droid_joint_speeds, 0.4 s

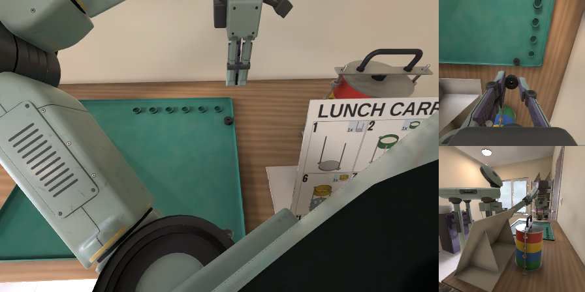R joints -18 118 64 105 55 105 22, 512 -275 185, 0 0 -100, 87 -49 0, 25. Torso joints 618. Base. Head -33 55. Camera 216 -39 437, 48 -31 -82, -54 -84 0

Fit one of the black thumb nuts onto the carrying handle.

[0.63, 0.11, 0.02, -0.26, -0.04, 0.09, -0.46, 0.84, 0.001, 0.000, 0.000, 0.000, 0.00, 0.00]
